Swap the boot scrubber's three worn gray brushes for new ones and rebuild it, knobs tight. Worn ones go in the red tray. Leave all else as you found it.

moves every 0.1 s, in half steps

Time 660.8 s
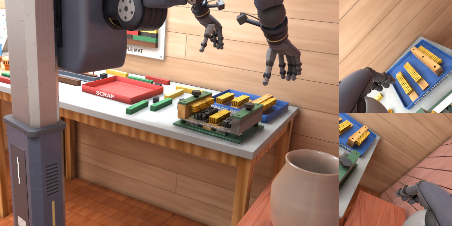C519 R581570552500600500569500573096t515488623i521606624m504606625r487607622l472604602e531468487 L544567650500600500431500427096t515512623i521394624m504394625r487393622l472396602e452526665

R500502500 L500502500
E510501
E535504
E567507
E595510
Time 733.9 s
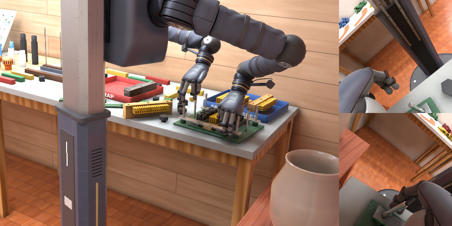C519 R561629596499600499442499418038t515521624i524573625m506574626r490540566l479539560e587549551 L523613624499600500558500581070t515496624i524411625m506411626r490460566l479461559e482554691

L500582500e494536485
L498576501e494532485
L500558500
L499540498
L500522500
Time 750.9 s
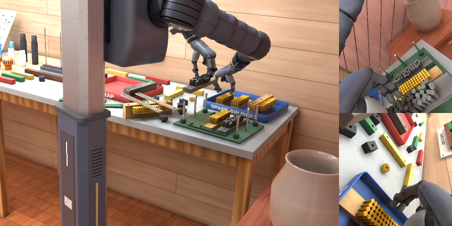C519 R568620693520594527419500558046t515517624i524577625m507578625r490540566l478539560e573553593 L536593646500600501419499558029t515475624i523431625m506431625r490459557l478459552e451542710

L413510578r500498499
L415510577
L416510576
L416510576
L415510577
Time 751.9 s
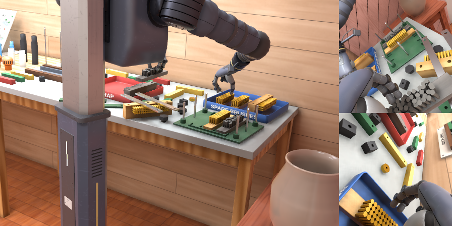C519 R568620693520594527419500558046t515517624i524577625m507578625r490540566l478539560e572553593 L487597692499600500418500557029t515475624i523431625m506431625r490457556l478459551e392531704

L415510577
L416510576500500500500
L417510578
L416510579
L416510579501500502500
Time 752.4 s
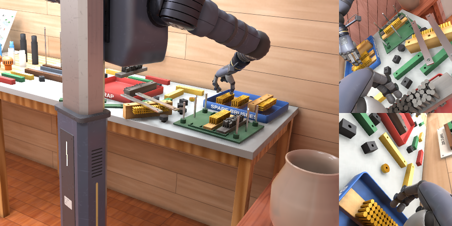C519 R568620693520594527419500558046t515517624i524577625m507578625r490540566l478539560e572553593 L463600714500600500418500557029t515475624i523431625m506431625r490457556l478459551e381525696

L416512576t500482495
L422522570
L432538560
L456560539
L482578517
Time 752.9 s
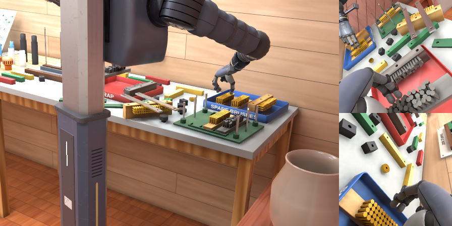C519 R568620693520594527419500558046t515517624i524577625m507578625r490540566l478539560e572553593 L444608732499600500418500557029t515475624i523431625m506431625r490457556l478459551e381526696

L498584504
L500580500500498500500
L499562498e520514515
L501538497
L503516501
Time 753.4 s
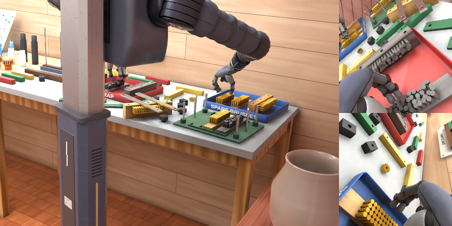C519 R568620693520594527419500558046t515517624i524577625m507578625r490540566l478539560e573553593 L444626732500600500417500556029t514475624i523431625m506431625r490457556l478459551e387532700

hold
hold
hold
hold
hold
R498514501 Lt500490498i500504500m500505499
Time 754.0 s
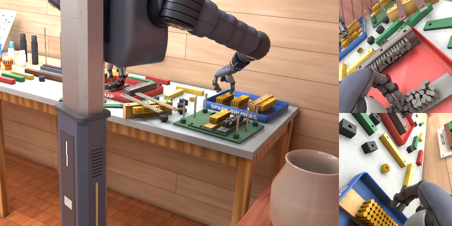C519 R568620693520594527419500558046t515517624i524577625m507578625r490540566l478539560e573553593 L444626732500600500417500556029t514475624i523431625m506431625r490457556l478459551e387532700

R498526501501498502500 L499504498t500499500i500501500m500501500
R498530501 Lt500501500i500499500m500499500
R500524500500500500500 Lt500502500i500497500m500497500
R500514500 Lt500503500i500496500m500496500
L500498500t500506500i500493500m500494500r500501502l500501501
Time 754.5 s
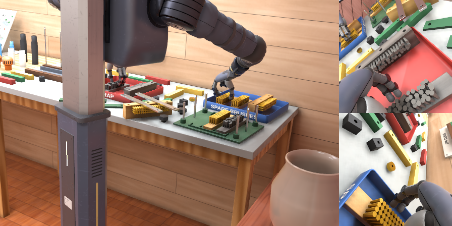C519 R568626693519594528418500558046t515517624i524577625m507578625r490540566l478539560e570557594 L444627732499600500417500556036t514478624i524427625m506428625r490457556l478459551e387532700

L500478500i500495500m500495500r500502504l500501503
L500452500t501504500
L500428500m500498500r500501506l501501506
L504416495l500500504
L518420483r500500504l500500503
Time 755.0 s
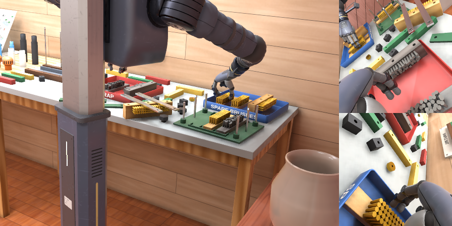C519 R568626693520594528418500558046t515517624i524577625m507578625r490540566l478539560e570557594 L444612732499600500417499556045t515483624i524423625m506423625r490459562l478460557e382527697

L535436469l500500502
L558474451r500500502
L577512436r500500502
L584530428500502500500l501500501
L586532427
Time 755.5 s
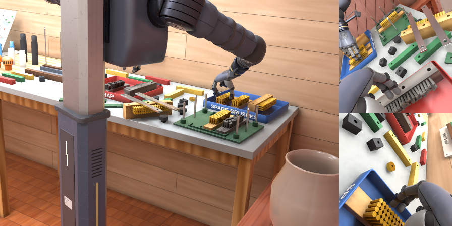C519 R568626693520594528418500558046t515517624i524577625m507578625r490540566l478539560e570557594 L463607715499600500418499557045t515483624i524423625m506423625r490459566l479460559e382527697

L583532427
L583532427l500501501
L583532427
L583530427e559528530
L584530428e566528530
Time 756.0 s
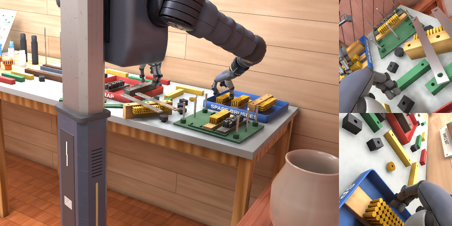C519 R568626693520594528418500558046t515517624i524577625m507578625r490540566l478539560e570557594 L486616695499600500418499557045t515483624i524423625m506423625r490459566l479461560e395535705

L584530428e574534527
L578530430e576534523
L571528437
L555522453
L536514468
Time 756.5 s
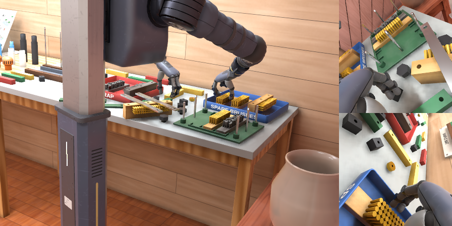C519 R568626693519594528418500558046t515517624i524577625m507578625r490540566l478539560e570557594 L505623679499600500418499557045t515483624i524423625m506423625r490459566l479461560e415543710

L518508483
hold
hold
hold
R500504500t500504500i500496500m500495500
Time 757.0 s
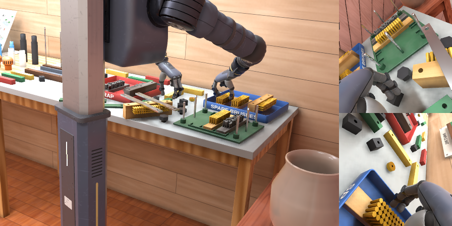C519 R568626693520594528418500558046t515517624i524577625m507578625r490540566l478539560e570557594 L506623677499600500418499557045t515483624i524423625m506423625r490459566l479461560e417545710

R500506500t500512500i500489500m500488500
Rt500512500i500489500m500488500
Rt500501499i499500500m500499499
Rt501506498i499499499m499498498r500500499l501500499
R500498500t501515496i499496499m499495497r500500497l501500497
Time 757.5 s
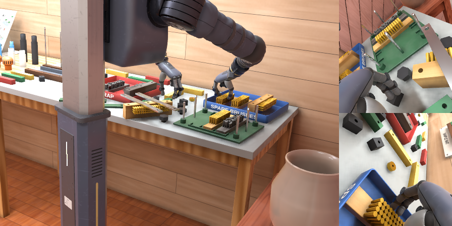C519 R568626693520594528418500558033t515523624i523571625m506570625r490540566l479539560e570557594 L506623677499600500418499557045t515483624i524423625m506423625r490459566l479461560e417545710

R500478500t502519495i499492498m499491497
R500454500t501517496i499492498r500500497
R499434496t501517496i499490498m500490497r500500497l501500497e529456485
R497420488
R489416469i499489498r500500497
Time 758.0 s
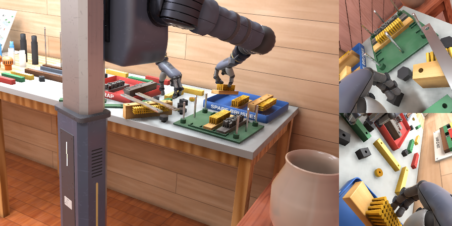C519 R567612692520594528419500558028t515527624i523570625m506568624r490540561l479539555e576549591 L506623677499600500418499557045t515483624i524423625m506423625r490459566l479461560e417544710

R479422447501500502500m500492498r500500497l500500498
R472440423503500505500e550460418
R465458405503500505500e545468406
R459474397503500505500t501517495r500501498l500501498e537474405
R457486394503500505500e529478403
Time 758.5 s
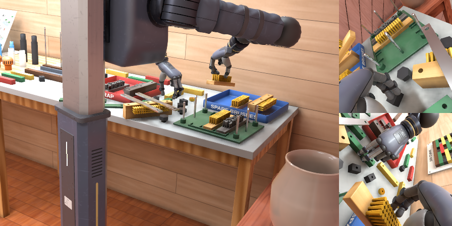C519 R557596668517593531419495558028t515526624i523570625m506567625r490540558l479540552e588538568 L506623677499600500418499557045t515483624i524423625m506423625r490459566l479461560e417545710

R457490394503500505500
R458490395503500505500
R458490395503500505500r500501499l500501499
R459494397503500505500
R463512407503500505500
